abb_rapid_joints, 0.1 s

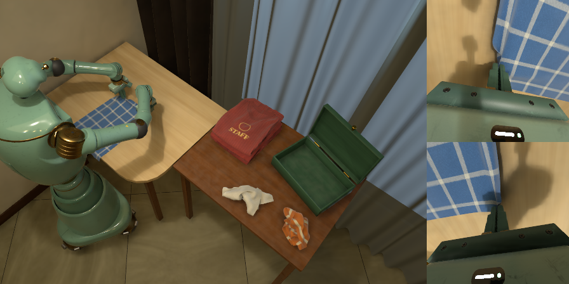R joints 66 14 -81 62 93 -89 -16, 531 -84 40, 0 7 -100, 100 0 0, 2. L joints 63 20 -75 66 91 -93 -18, 531 127 39, 0 -7 -100, -100 0 0, 2. Torso joints 369. Base. Camera -134 -1121 1615, 41 34 -84, 65 -76 2
T_ROB_R: MoveAbsJ [66.0,14.3,-81.0,62.5,92.7,-89.2,-15.9], vmax, fine, tool0;
T_ROB_R: g_MoveTo 1.9;
T_ROB_L: MoveAbsJ [62.6,19.9,-75.0,66.2,91.1,-92.5,-18.1], vmax, fine, tool0;
T_ROB_L: g_MoveTo 2.4;
Set_torso [368.7];
Set_base [0.0,0.0,0.0];

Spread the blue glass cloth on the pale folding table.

T_ROB_R: MoveAbsJ [66.3,11.5,-80.8,56.7,91.3,-88.1,-18.7], vmax, fine, tool0;
T_ROB_R: g_MoveTo 0.0;
T_ROB_L: MoveAbsJ [63.1,17.2,-75.1,61.2,88.9,-91.1,-20.5], vmax, fine, tool0;
T_ROB_L: g_MoveTo 0.5;
Set_base [0.2,0.0,0.0];
